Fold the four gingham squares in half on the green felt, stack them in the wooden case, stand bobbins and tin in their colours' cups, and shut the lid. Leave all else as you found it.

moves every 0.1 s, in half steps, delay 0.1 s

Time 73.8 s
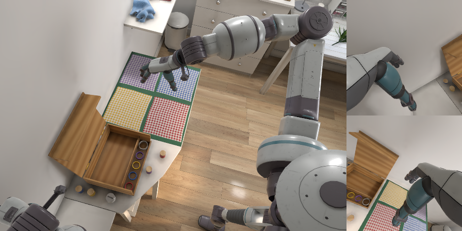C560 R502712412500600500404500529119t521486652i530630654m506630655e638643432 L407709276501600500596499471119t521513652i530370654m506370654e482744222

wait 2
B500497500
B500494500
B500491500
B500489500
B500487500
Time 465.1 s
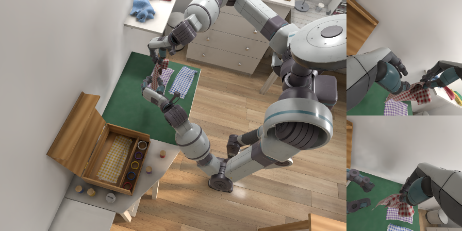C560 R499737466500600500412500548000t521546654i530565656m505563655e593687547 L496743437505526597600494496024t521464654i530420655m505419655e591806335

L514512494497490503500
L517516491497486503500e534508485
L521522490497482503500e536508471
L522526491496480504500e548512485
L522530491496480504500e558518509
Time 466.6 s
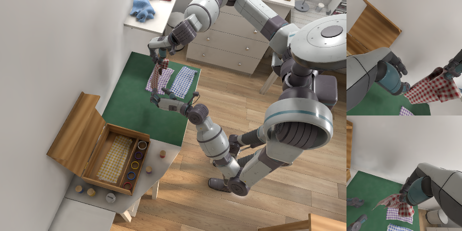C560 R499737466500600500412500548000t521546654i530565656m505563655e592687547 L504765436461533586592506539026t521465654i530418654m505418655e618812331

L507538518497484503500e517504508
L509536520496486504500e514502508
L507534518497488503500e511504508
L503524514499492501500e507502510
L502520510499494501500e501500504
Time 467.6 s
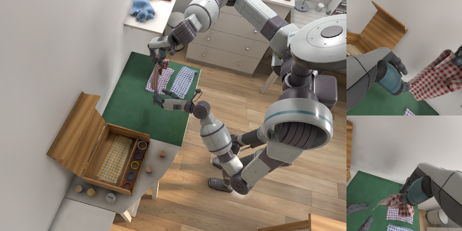C560 R499737466500600500412500548000t521546654i530565656m505563655e592687547 L505775441449534579585510551026t521465654i530418654m505418655e621813333

L497500503
L496502507
L492506511e485498505
L489510517e475496500
L486510520e467494499
L485508522e466494503
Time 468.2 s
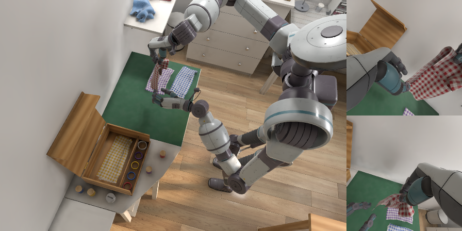C560 R499737466500600500412500548000t521546654i530565656m505563655e592686547 L503777445449534579585510551026t521465654i530418654m505418655e616812333

L486510523e475496509
L485508524e482500516
L486508523e479498513
L489510520e473496505
L490506513e469492495
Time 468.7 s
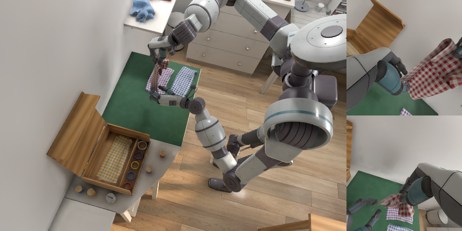C560 R499737466500600500412500548000t521546654i530565656m505563655e592687547 L500779450449534579585510551026t521465654i530418654m505418655e610812335

L492504509e472492492
Le481494493
hold
hold
hold
L500500500
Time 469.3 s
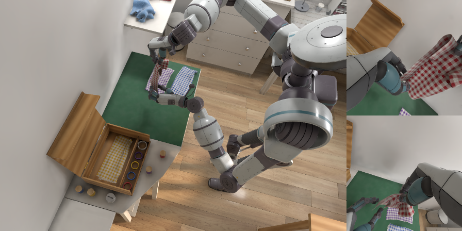C560 R499737466500600500412500548000t521546654i530565656m505563655e592686547 L499780452449534579585510551026t521465654i530418654m505418655e606811334

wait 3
Lt500497500i500501500m500502500
Lt500494500i500504500m500505500
Lt500493500i500505500m500506500
Lt500494500i500505500m500506500
Lt500494500i500505500m500506500
Lt500495500i500505500m500506500
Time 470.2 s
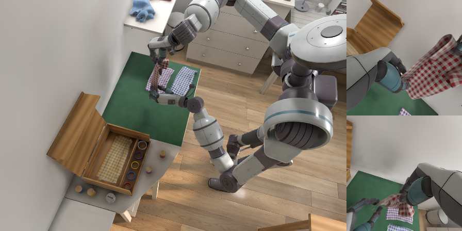C560 R499737466500600500412500548000t521546654i530565656m505563655e592686547 L499780452449534579585510551012t521457654i530424655m505426655e606811334

Lt500495500i500505500m500506500
Lt500494500i500505500m500506500
Lt500494500i500505500m500506500
Li500505500
Lt500494500i500506500m500506500
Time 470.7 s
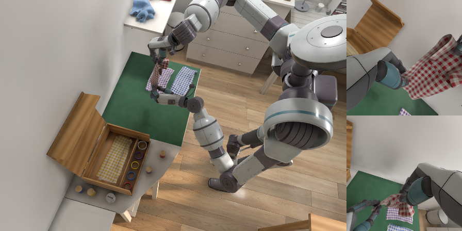C560 R499737466500600500412500548000t521546654i530565656m505563655e592686547 L499780452449534579585510551000t522450654i530431655m505435655e606811334

Lt500494499i500507499
Li500508499
Lt500492497i500506498m501503498
Lt501488496i499508497m501504498
Lt501485496i499509497m501504498
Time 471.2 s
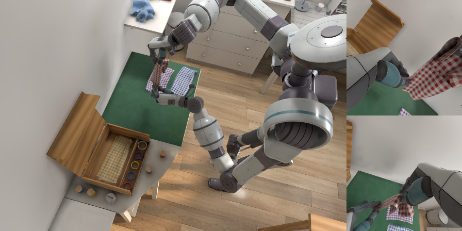C560 R499737466500600500412500548000t521546654i530565656m505563655e592686547 L499780452449534579585510551000t521451655i530433656m506438655e606811334

Lt501486496
hold
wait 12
L499500499497500500500
R500500500499500501500 L499498496493500502500
R501502501497500503500 L497494492489500506500
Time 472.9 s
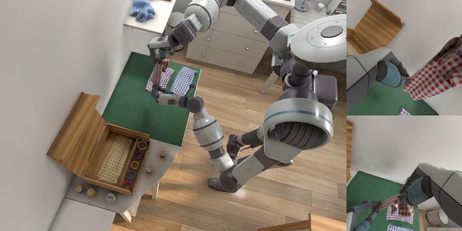C560 R499737466499600499412500548000t521546654i530565656m505563655e593687547 L499780451449535578585512551000t521450655i530433656m506438655e606810334

R501504501497500503500 L496492487485500507500
R501504501496498504500 L495490485479500510500
R501504501496498504500 L494488483476500510500e470488477
R503508503496498504500 L494488480472500512500e466484472
R504508501494498506500 L494484480471500513500e463484472
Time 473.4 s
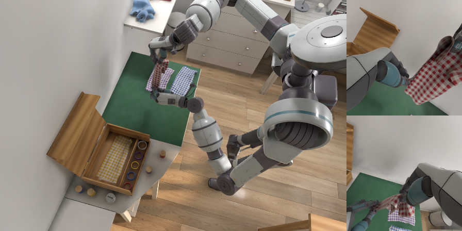C560 R499738467496600496412498547000t521546654i530565656m505563655e595689549 L497777447445545571584528547000t521450655i530433656m506438655e600808329

R504508501494498506500 L494484480469500515500e466484475
R503510503493498504500 L494484483469500515500e464484477
R503508503493496504500 L495482485471500513500e466482478
R503510503494496506500 L495482485471500513500
R503508503494498506500 L496480487471500513500
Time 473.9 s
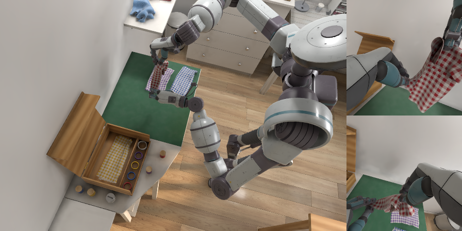C560 R500741467492599491411497545000t521546654i530565656m505563655e600692553 L495773442439555557579549537000t521450655i530433656m506438655e591804323

R503510503494498506500 L496482487471500513500
R503512503493498504500 L496480487471502513500
R501512504494498506500e520506511 L497482489471502513500e464480479
R501510504493498507500 L497478489475500512500e466480484
R504512504494498506500 L496476490478500512500e470482488
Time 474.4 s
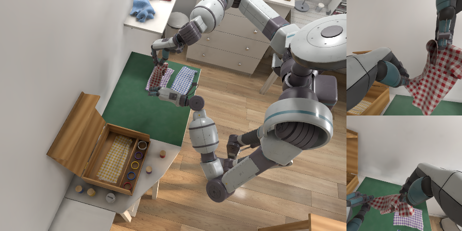C560 R500743467487598485410494544000t521546654i530565656m505563655e604694555 L494769438433560543572566521000t521450655i530433656m506438655e583799319

R507514504493498504500 L497474492479500510500e473484491
R506516506494498506500 L497474492480500509500e472482492
R503516506494496506500 L498472490480500509500
R503518506494496506500 L498472490479500510500
R504518507493498504500 L497472492479500510500
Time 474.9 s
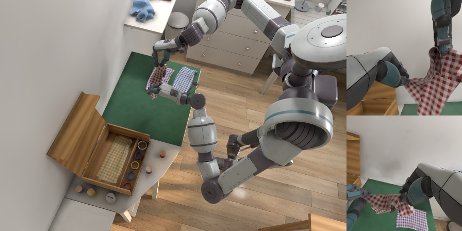C560 R501747468483597480409493541000t521546654i530565656m505563655e609698558 L493762435427561531566575508000t521450655i530433656m506438655e576795317

R506518506492498506500 L497470492479500510500
R504516504493498507500 L498470493479500507500
R504516504494498506500 L500472497479500507500
R504516504494498506500 L499472499479500510500e467478496
R503516503494498506500 L499476499479502510500
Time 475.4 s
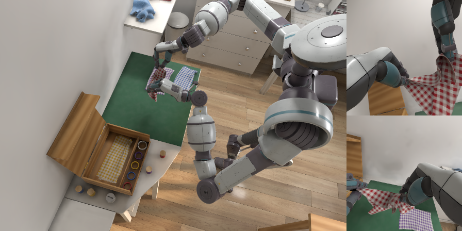C560 R502751469479594475409490540000t521546654i530565656m505563655e615702561 L493754433422560520560580494000t521450655i530433656m506438655e569790316

R503518503492498506500 L499476499475504509500
R503516503489498506500 L501478501470506505500
R503514503486498506500 L500476503466508503500
R503514500485498507500 L501478504465510502500e452456487
R500516500485498507500 L501480504465512502500e450454488
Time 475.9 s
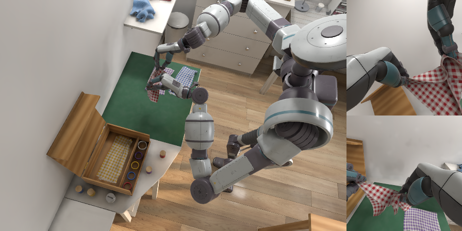C560 R502755469475590465409490540000t521546654i530565656m505563655e621707563 L493749433420559509555578469000t521450655i530433656m506438655e560782314

R501516499485498507500 L500480503465512502500e453454491
R501516499485498507500 L501482504463510501500e456456494
R501512499485498507500 L501478504465510502500e456454499
R500514497485498507500 L503480506466510501500e459454499
R500518497486498506500 L503484506466512501500e460456501
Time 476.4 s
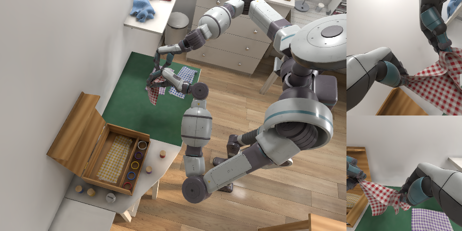C560 R502759468470583453409490539000t521546654i530565656m505563655e627712564 L493744433419559497549565442000t521450655i530433656m506438655e548771313

R499512496485500507500 L500480506465512502500e459454505
R499516496486500506500 L500484506463510501500e461456506
R500516494485498507500 L502484507465510502500e462454511
R500514494485498507500 L502482510465510502500
R500518492483498506500 L504488510465510502500
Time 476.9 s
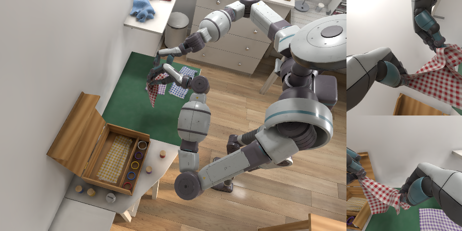C560 R502762466467575442409490539000t521546654i530565656m505563655e631717564 L493739435417555486542544420000t521450655i530433656m506438655e539760314

R497512492485498507500 L503484511465510502500
R497514492486498506500 L503484511466510501500
R498516490486500506500 L503486511466510501500
R497514489486500506500 L503488511466510501500
R498512490486498506500 L503490511468510502500e472456520
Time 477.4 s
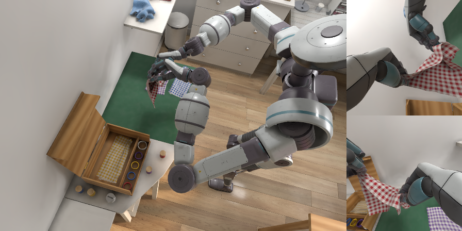C560 R501765463464565433409490540000t521546654i530565656m505563655e633724564 L494736437415548478534517407000t521450655i530433656m506438655e531750320

R497510492489498506500 L503490511473508502500
R498508493490500504500 L503494508477506500500
R500508494493500504500 L503496506484504499500
R500504497e501504499 L501496504490502499500
R499502499499500501500e499498501 L501498501494502500500
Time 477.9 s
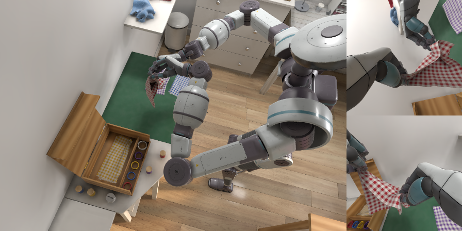C560 R501767461462558428409489539000t521546654i530565656m505563655e635729563 L494734439413543474529501404000t521450655i530433656m506438655e527743323

hold
hold
hold
hold
hold
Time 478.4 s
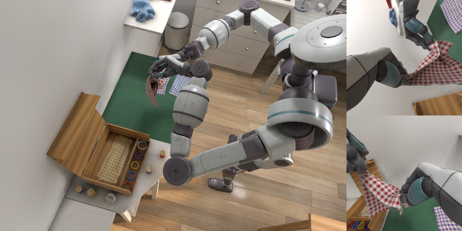C560 R501767461462558428409489540000t521546654i530565656m505563655e634728563 L494733439413542474528500404000t521450655i530433656m506438655e526743323

hold
hold
Ri500493497
Rt501504498i500500499m500504499
Rt500494499i500513501m500513500
Rt500488499i500516500m500517500
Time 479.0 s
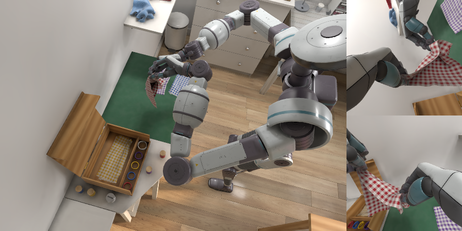C560 R501767461462558428409489540001t521546653i530567655m505567655e635728563 L494733439413542474528500404000t521450655i530433656m506438655e526743323

Rt500487500i500516500m501514500
Ri500508499m500509500
hold
hold
hold
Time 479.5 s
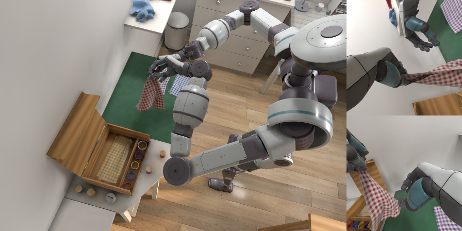C560 R501767461462558428409489540028t521534653i530582655m505583655e635728563 L494733439413542474528500404000t521450655i530433656m506438655e526743323

hold
hold
hold
hold
hold
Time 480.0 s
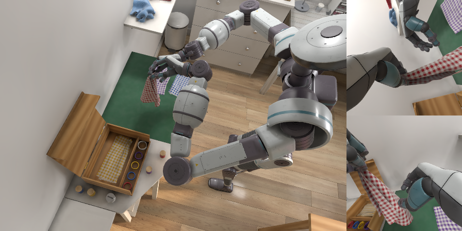C560 R501767461462558428409489540029t521533653i530582655m505583655e635728563 L494733439413542474528500404000t521450655i530433656m506438655e526743323

hold
hold
hold
hold
hold
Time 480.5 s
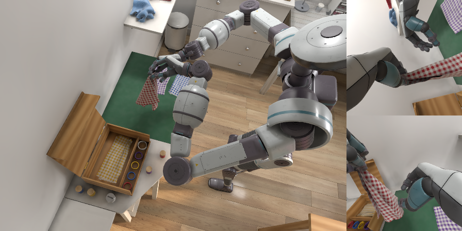C560 R501767461462558428409489540029t521533653i530582655m505583655e635728563 L494733439413542474528500404000t521450655i530433656m506438655e526743323

hold
hold
R503502503
R504504507497500500500
R507508510496502501500
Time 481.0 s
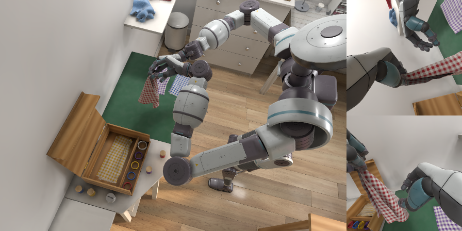C560 R501768462462558428409490540029t521533653i530582655m505583655e635729563 L494733439413542474528500404000t521450655i530433656m506438655e526743323

R510510513494502503500
R514514517493502504500
R516516524492504503500
R517520525492504503500
R517520525490504504500
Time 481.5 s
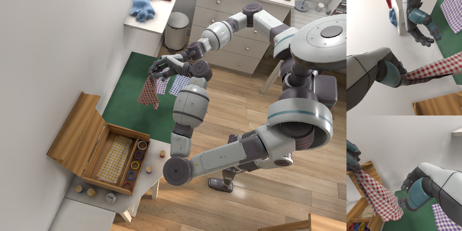C560 R504771466459552425410490543029t521533653i530582655m505583655e643733563 L494733439413542474528500404000t521450655i530433656m506438655e526743323

R519520524490504504500
R517518525490504504500
R517518525492504506500
R517518522492504506500
R516516518492502503500
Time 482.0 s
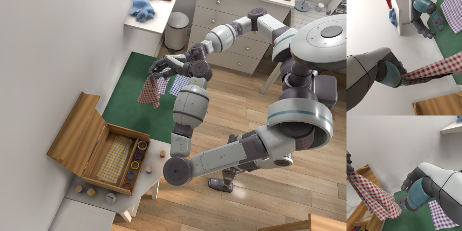C560 R509775473454544423412490546029t521533653i530582655m505583655e654740562 L494733439413542474528500404000t521450655i530433656m506438655e526743323

R512512517493502502500
R507510513496502501500
R504508507
R503502503499500501500
hold
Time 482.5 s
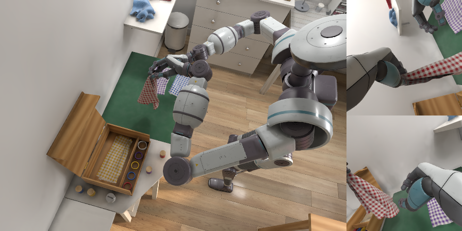C560 R511777475453541422413490548029t521533653i530582655m505583655e658743561 L494733439413542474528500404000t521450655i530433656m506438655e526743323

R500502500
hold
hold
hold
hold
hold
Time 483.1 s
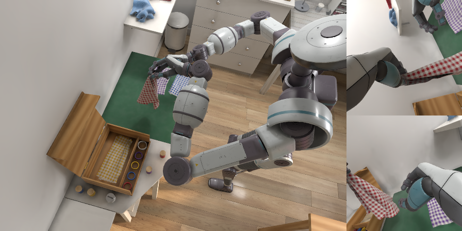C560 R511777475453541422413490548029t521533653i530582655m505583655e658743561 L494733439413542474528500404000t521450655i530433656m506438655e526743323

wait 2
R499500496
R497502492499498499500
R496506487499494499500
R494508483499490499500
R491510475497486497500
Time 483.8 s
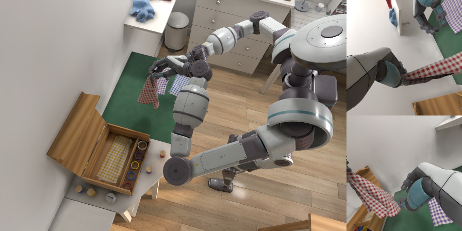C560 R510778473456540420411491544029t521533653i530582655m505583655e655743561 L494733439413542474528500404000t521450655i530433656m506438655e526743323

R488512469497484497500
R487514468497484497500
R487516465497482497500
R488516463496482496500
R487514462496482496500
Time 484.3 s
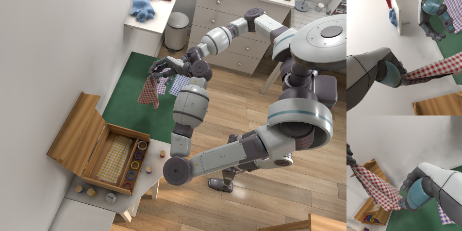C560 R508782463470539413405495531029t521533653i530582655m505583655e644738562 L494733439413542474528500404000t521450655i530433656m506438655e526743323

R487516465496482496500
R487514462497480497500
R488516466499482496500
R488514466499484496500
R491512472499486496500
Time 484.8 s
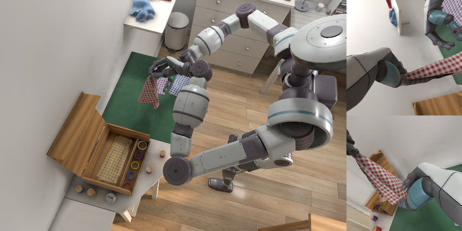C560 R505786454485537408401499516029t521533653i530582655m505583655e629731560 L494733439413542474528500404000t521450655i530433656m506438655e526743323

R492508476499488499500
R494506483499492499500
R497506489499494499500
R497502494
hold
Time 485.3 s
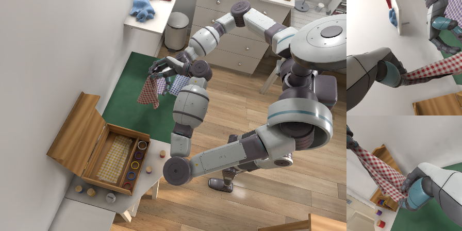C560 R504787450492536407400500509029t521533653i530582655m505583655e622728559 L494733439413542474528500404000t521450655i530433656m506438655e526743323

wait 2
R500500497
R501502493
R501504487
R502504483503498500500
R504502479
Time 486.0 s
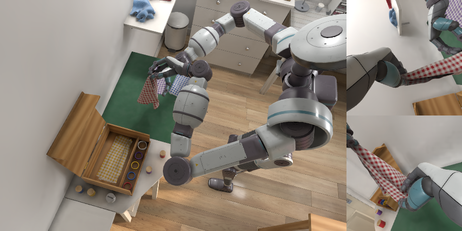C560 R504788448492536407400500509029t521533653i530582655m505583655e621729558 L494733439413542474528500404000t521450655i530433656m506438655e526743323

R505502477
R508506474
R507502476
R507500479
R507502481
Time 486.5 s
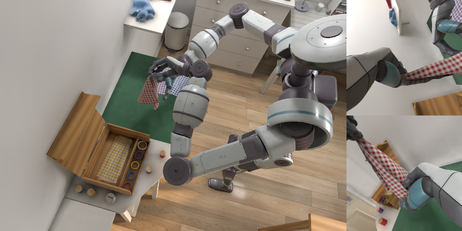C560 R506788443493537407400500508029t521533653i530582655m505583655e620732557 L494733439413542474528500404000t521450655i530433656m506438655e526743323

R505502483
R503500489
hold
R501500499
hold
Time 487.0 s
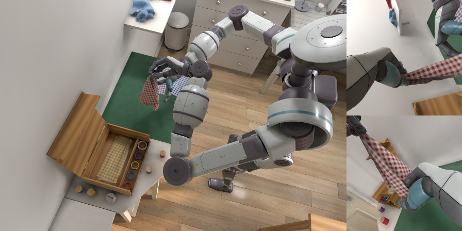C560 R507789440493537407400500508029t521533653i530582655m505583655e620733556 L494733439413542474528500404000t521450655i530433656m506438655e526743323

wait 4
Rt500505500i500496500m500496500
Rt500506500i500494500m500494500
R499500501t500506500i500494500
Rt500505500i500494500m500494500
Rt500505500i500494500m500494500
Rt500505500i500494500m500494500
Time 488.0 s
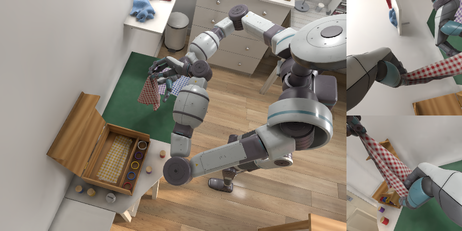C560 R507789440493537407400500508014t521540653i530575655m505575655e620733556 L494733439413542474528500404000t521450655i530433656m506438655e526743323

Rt500505500i500494500m500494500
Rt500505500i500494500m500494500
Rt500505500i500493500m500494500
Rt500505499i500493499m500494499
R499500499t500505500i500493499m500494500
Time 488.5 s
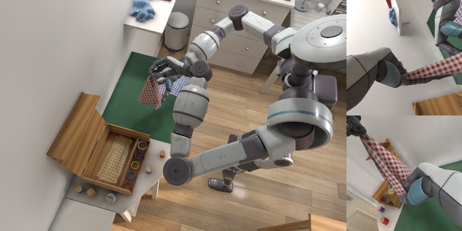C560 R507789440493537407400500508000t522548654i530566656m505566655e620733556 L494733439413542474528500404000t521450655i530433656m506438655e526743323

Rt500506500m500495500
R496500499t500502499i500496499m500499500
R496500499499502499500t500508497i499492497m501497498
R496500499t501512496i499490497m501496498
R497500500i499491497
